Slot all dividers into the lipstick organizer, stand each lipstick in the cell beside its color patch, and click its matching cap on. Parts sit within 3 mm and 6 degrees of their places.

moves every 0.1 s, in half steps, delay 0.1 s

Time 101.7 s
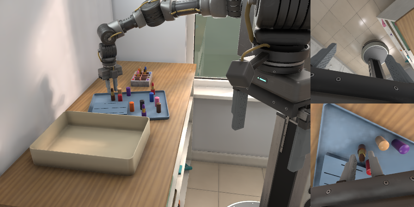C527 R441653580500600500578500562027e496558584 L539568343500600500457500590110e600492354

R503504501
hold
hold
hold
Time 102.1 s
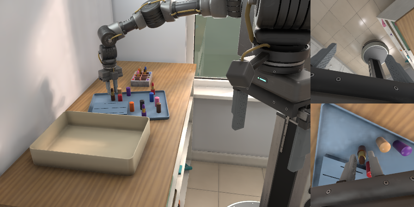C527 R441654580500600500578500562027e496558584 L540568343500600500457500590110e600492354

R500500500500500500483
hold
hold
hold
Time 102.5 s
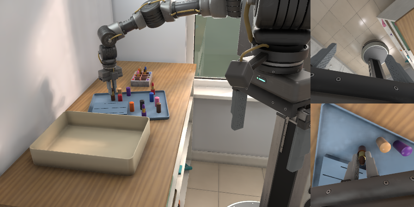C527 R441654580500600500578500562015e496558584 L539568343500600500457500590110e600492354

R500492500
R500480500500500500494
R500458500
R500434500
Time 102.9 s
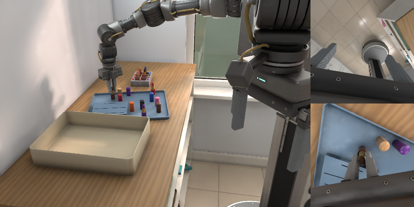C527 R441650580500600500578500562015e497556586 L539568343500600500457500590110e600492354

R503412501
R506398508e512438530
R520412528e523436542
R540442558e539448561
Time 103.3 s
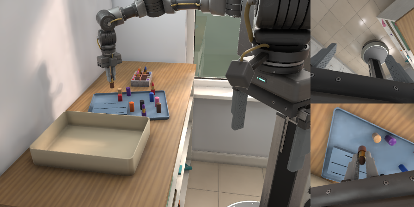C527 R442632582499600500578500563015e499544593 L539568343500600500457500590110e600492354

R559476585e555476580
R565492595e564490580
R564500598
R562500594
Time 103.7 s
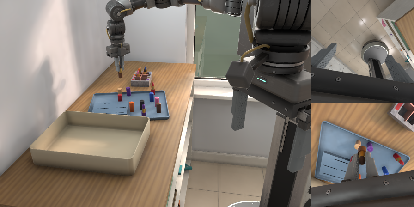C527 R454629600500600500578500562015e511541608 L540568343500600500457500590110e600492354

R563500592
R566498593
R563498592
R565500595
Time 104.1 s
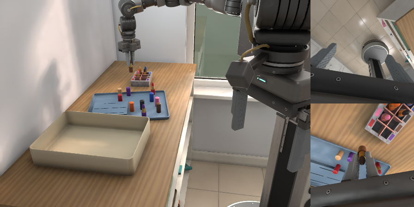C527 R467629618500600500578500562015e524542620 L540568343500600500457500590110e600492354

R562510594
R560520591
R548534570
R527548538
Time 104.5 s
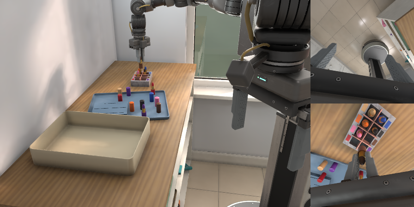C527 R478633636500600500578500562015e535544627 L540568343500600500457500590110e600492354

R508548512
R500536500
R497518499
hold
